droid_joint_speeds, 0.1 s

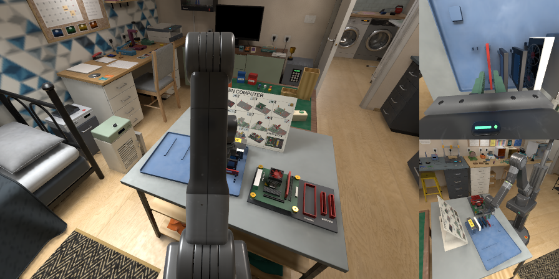R joints 3 45 96 -1 39 106, 515 -93 77, -1 -1 -100, 95 -31 0, 19. Torso joints 474. Base. Camera -83 -2 744, 76 -2 -65, -3 -100 0

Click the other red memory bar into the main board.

[0.00, 0.04, 0.02, 0.00, -0.06, 0.00, 0.83, 0.000, 0.000, 0.000, 0.00]
